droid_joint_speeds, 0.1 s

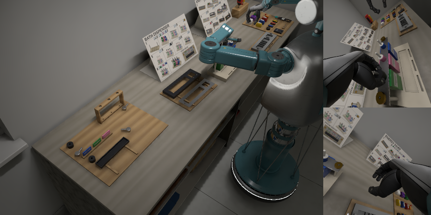R joints 114 37 -105 89 -103 58 -133, 618 -168 243, -1 0 -100, 98 20 -1, 28, tips 15 25 124, 24 68 126, 7 68 125. L joints 99 48 -97 110 69 -52 35, 525 142 165, -1 0 -100, -82 57 0, 24, tips 16 -28 124, 24 -67 125, 5 -67 125. Torso joints 292. Base. Camera -560 1183 1139, 61 -34 -72, -48 -87 1

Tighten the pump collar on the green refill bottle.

[0.00, -0.01, 0.00, 0.00, 0.00, 0.01, 0.01, 0.71, 0.000, 0.000, 0.000, 0.000, 0.000, 0.000, 0.000, 0.000, 0.000, -0.21, -0.06, 0.26, -0.66, 1.67, 0.05, -2.79, 0.90, 0.000, 0.000, 0.000, 0.000, 0.000, 0.000, 0.000, 0.000, 0.000, 0.000, 0.000, 0.000, 0.00]
